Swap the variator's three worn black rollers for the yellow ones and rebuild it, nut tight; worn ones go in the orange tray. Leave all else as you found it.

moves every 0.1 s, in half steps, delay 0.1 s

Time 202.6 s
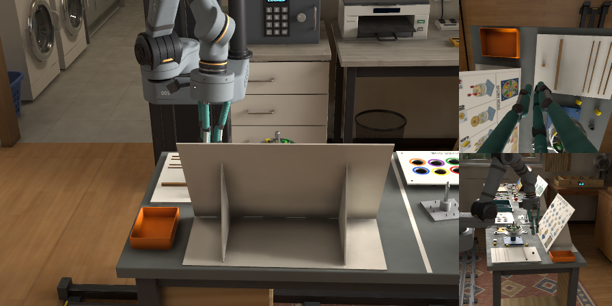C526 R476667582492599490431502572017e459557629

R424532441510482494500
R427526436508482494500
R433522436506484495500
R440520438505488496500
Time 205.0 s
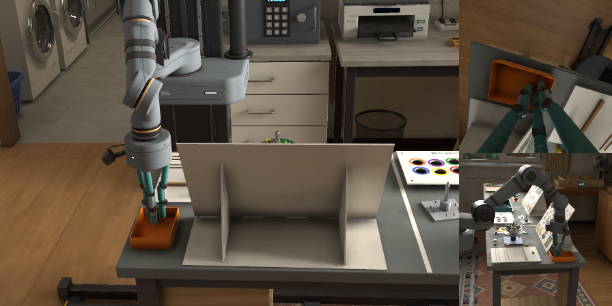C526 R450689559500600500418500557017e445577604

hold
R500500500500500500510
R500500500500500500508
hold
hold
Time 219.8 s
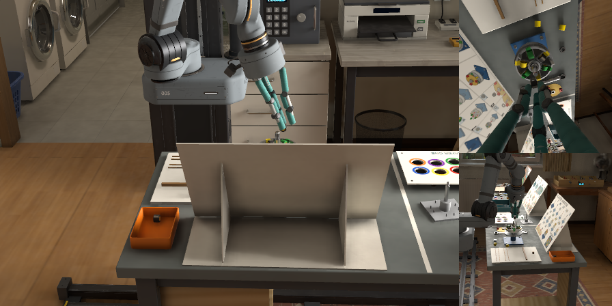C526 R524652602531595497471513595017e464553641

R413500456508526509500
R414510457509528511500
R417518457509530511500
R423530458506530510500
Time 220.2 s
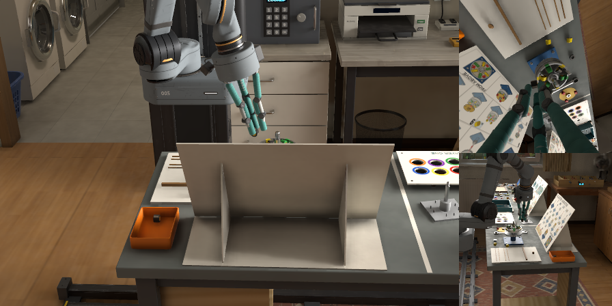C526 R505653593524597498490504599017e458554638

R427540463506530510500
R429546466506532510500
R431548464505532512500
R431546462505530512500
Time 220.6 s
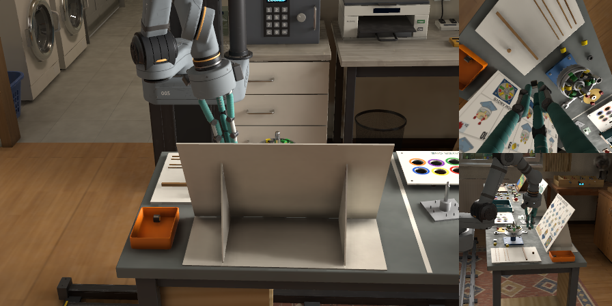C526 R489662585517599499513499599017e456557630

R431542456505530512500
R432534445502530512500
R434526438502530512500
R435522432501530510500
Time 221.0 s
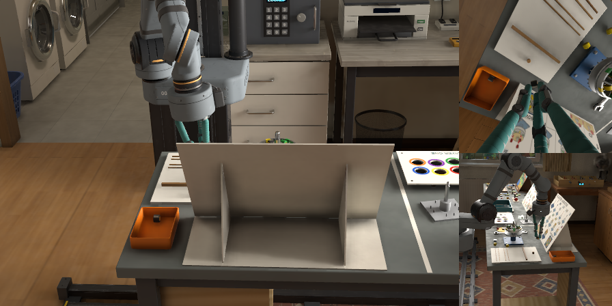C526 R474671574509600500536497593017e454563619

R435520429501526510500
R440518433499522508500
R447516440498518507500
R457516450500514506500
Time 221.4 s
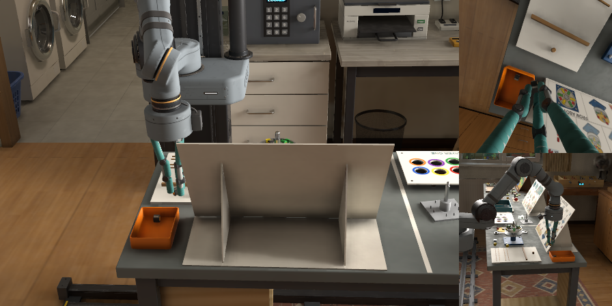C526 R462675561503600501551498586017e451569610

R468516462498510504500
R482518479
R494516492
R500510500
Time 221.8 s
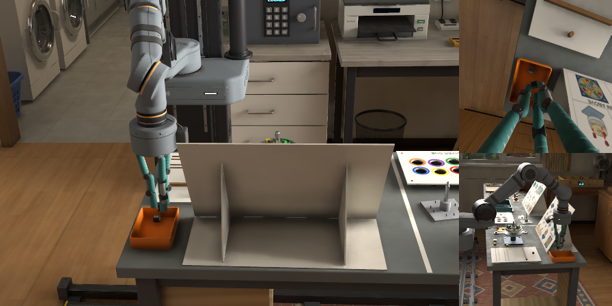C526 R454679553500600501558499581017e449575604

hold
hold
hold
hold
R500504500
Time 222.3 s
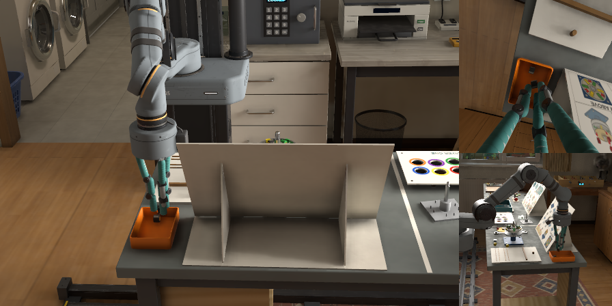C526 R454680553500600500558500582017e449575604

R502512499
R500524497
R500530497
R499530498
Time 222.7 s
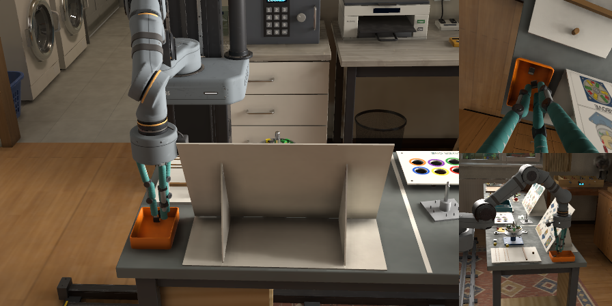C526 R454685553500600500558500582017e449578602

R500524500
R500516500
R500510500
R500506500
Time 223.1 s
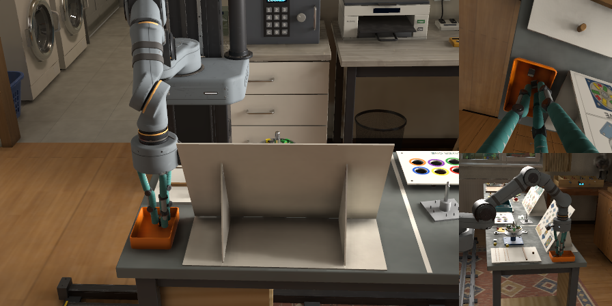C526 R454689553500600500558500582017e449580600

hold
R500500500
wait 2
R500500500500500500510
R500500500500500500508
hold
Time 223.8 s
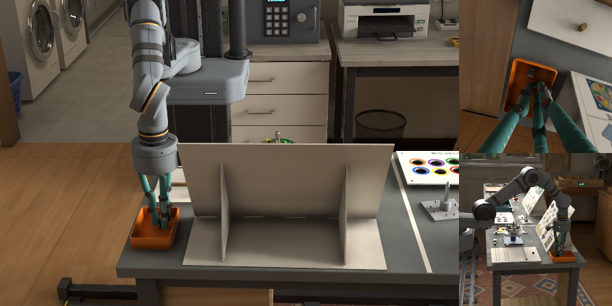C526 R454689553500600500558500582018e449580600

hold
hold
hold
R500490500
R501480502
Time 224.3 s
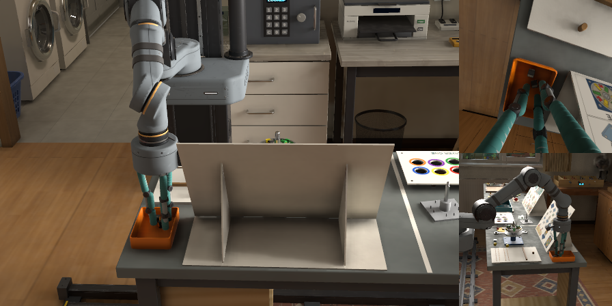C526 R454689553500600500558500582025e449579601

R505464509
R510452521500500500503
R522454542503504500500
R534462565503510500500
